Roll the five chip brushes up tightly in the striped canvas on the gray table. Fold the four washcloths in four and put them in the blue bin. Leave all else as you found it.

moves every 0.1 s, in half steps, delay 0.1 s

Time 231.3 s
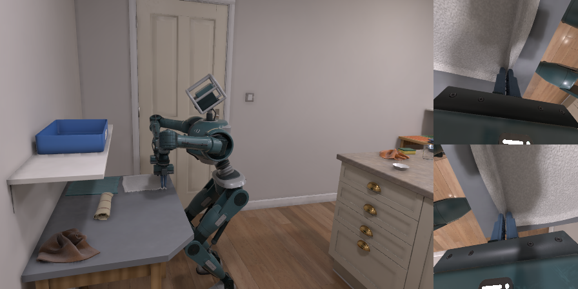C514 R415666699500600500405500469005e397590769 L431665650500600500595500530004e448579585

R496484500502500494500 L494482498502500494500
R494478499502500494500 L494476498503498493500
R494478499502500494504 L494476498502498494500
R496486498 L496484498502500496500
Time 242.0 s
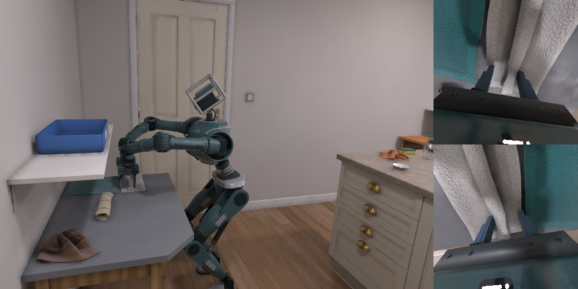C514 R369665678500600500406500467051e392591748 L384664640500600500594500533050e439585596

R498502499 L498500499
R496500498 L496500498
R494500498 L494498498
R494500498 L494498498
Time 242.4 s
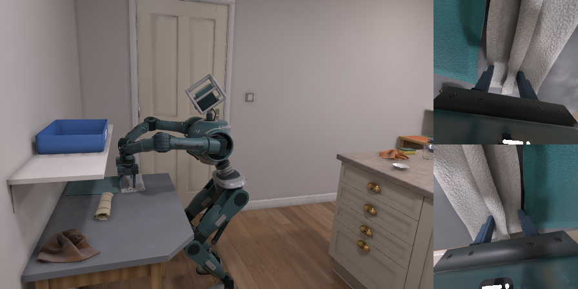C514 R369665678500600500406500467051e392591747 L383664639500600500594500533050e439585596

R494500498 L494498499
R494498499 L494498499
R494496499 L496496498
R496494498 L496494498
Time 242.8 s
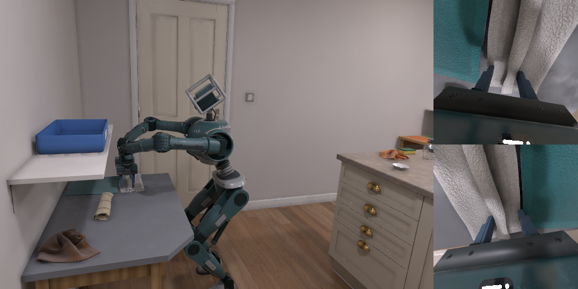C514 R368665678500600500406500467051e392591747 L382663639500600500594500533050e439586597

R496492498 L494492498
R494492498 L494492499
R493490497 L492490499
R493488497 L493488497
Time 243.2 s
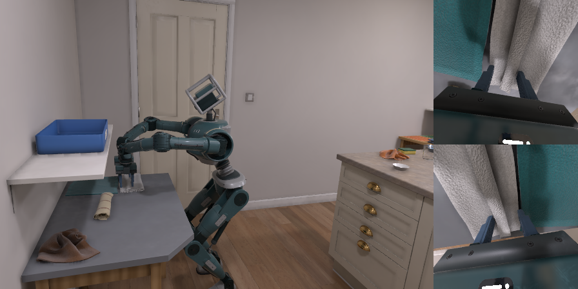C514 R366663677500600500406500467051e392590746 L381661639500600500594500533050e439585597

R494492498 L494492498
hold
hold
hold
